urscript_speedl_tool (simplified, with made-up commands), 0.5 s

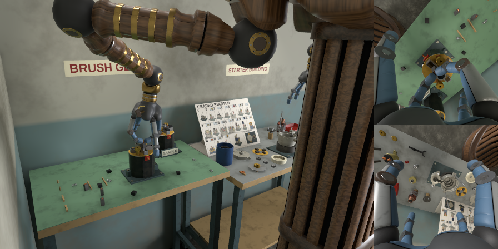R 701 313 1468, 0 100 0, -99 0 -16, 195, tips 0 -110 179, 109 0 179, 0 109 179, -109 0 179. L -171 415 1018, -14 99 -8, -83 -16 -54, 5, tips 0 12 164, 121 0 175, 0 -12 164, -128 0 172. Base. Camera 1373, 1 31 95, 100 -3 0

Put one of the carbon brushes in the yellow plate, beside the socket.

right: speedl(in_tool([0.000, 0.000, 0.000, 0.00, 0.00, 0.00]), a=5)
right: rq_move(0)
right: set_thumb([0.000, 0.000, 0.000])
right: set_index([0.000, 0.000, 0.000])
right: set_middle([0.000, 0.000, 0.000])
right: set_ring([0.000, 0.000, 0.000])
left: speedl(in_tool([0.000, -0.005, 0.017, 0.01, 0.00, -0.01]), a=5)
left: rq_move(255)
left: set_thumb([0.000, 0.000, 0.000])
left: set_index([0.000, 0.000, 0.000])
left: set_middle([0.000, 0.000, 0.000])
left: set_ring([0.000, 0.000, 0.000])
set_base([0.000, 0.000, 0.000])
